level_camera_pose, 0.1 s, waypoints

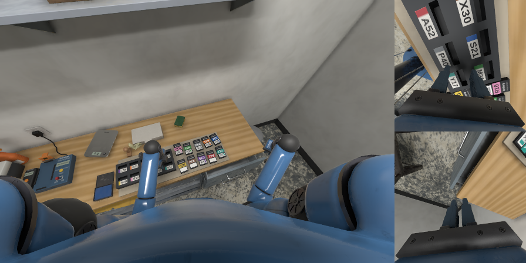R 400 686 304, 15 96 26, -86 0 51, 13. L -215 800 276, 0 100 0, 18 -1 98, 47. Base. Camera 869, 0 84 54, 100 0 0
R600672326515596526414500551013 L446700319500600500518499598047 B500500500

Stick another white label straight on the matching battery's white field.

L432700312500600500494500600047
